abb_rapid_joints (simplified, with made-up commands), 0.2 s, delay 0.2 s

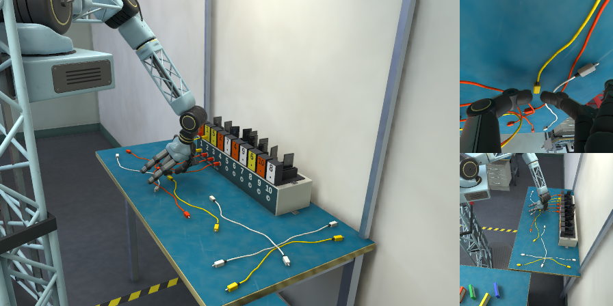R joints -35 87 -34 98 -72 -57 -60, 627 166 836, -1 40 -92, -98 20 10, 13, tips 0 -19 158, 30 125 157, 0 17 160, -30 124 157. Torso joints 842. Camera -370 -868 1493, 74 56 -37, 61 -79 4
MoveAbsJ [-35.5,87.1,-34.5,98.2,-72.4,-56.9,-59.8], v10, fine, tool0;
g_MoveTo 12.5;
Set_thumb [0.0,-18.9,157.7];
Set_index [30.3,124.5,156.9];
Set_middle [0.0,16.9,159.8];
Set_ring [-30.3,124.3,156.8];
Set_torso [841.5];

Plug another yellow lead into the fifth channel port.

MoveAbsJ [-29.5,90.5,-31.9,93.6,-73.2,-63.8,-63.3], v150, fine, tool0;
g_MoveTo 13.0;
Set_thumb [0.0,-19.1,157.7];
Set_index [30.3,124.2,156.7];
Set_middle [0.0,17.0,159.7];
Set_ring [-30.3,124.0,157.6];
